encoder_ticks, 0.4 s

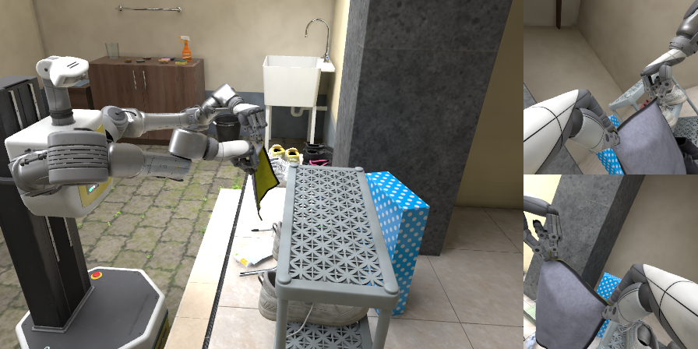R joints 109 65 -107 128 21 -49 119, 655 -54 474, 42 32 -85, 87 14 48, 0, tips 17 42 135, 18 55 136, 7 48 68, -11 47 60. L joints 55 60 -30 124 58 -49 35, 659 121 509, 42 -43 -80, -59 54 -60, 0, tips 17 -41 135, 18 -55 135, 7 -48 68, -11 -46 60. Torso joints 482. Camera 750 -1083 972, -6 89 -45, 100 7 2
3291,2789,833,3500,2289,1492,3407,0,17,42,135,18,55,136,7,48,68,-11,47,60,2674,2729,1701,3464,2703,1494,2441,0,17,-41,135,18,-55,135,7,-48,68,-11,-46,60,482

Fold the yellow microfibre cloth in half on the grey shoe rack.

3386,2805,791,3538,2318,1380,3325,1,22,79,117,26,21,116,7,48,68,-11,47,60,2740,2656,1649,3494,2512,1307,2616,0,22,-76,118,25,-22,117,7,-48,68,-11,-46,61,481
